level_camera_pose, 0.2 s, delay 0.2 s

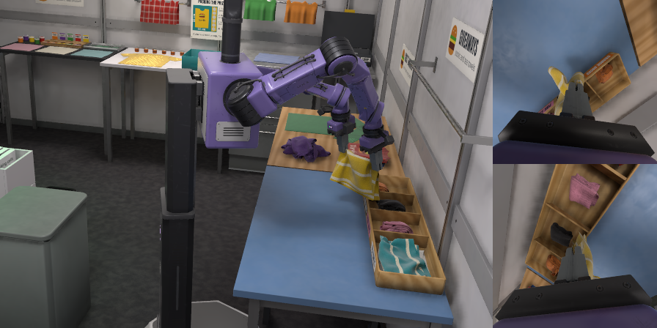R 495 698 1792, 25 96 9, -80 26 -54, 3. L 401 692 1938, 21 97 14, 81 -25 53, 2. Base. Camera 1709, 2 37 93, 100 -6 0
R624674698525596509420526446003 L600673735521597514581475553002 B500500500

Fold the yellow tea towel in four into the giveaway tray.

R624674698526596509419526447004 L601673735522597514582474551003
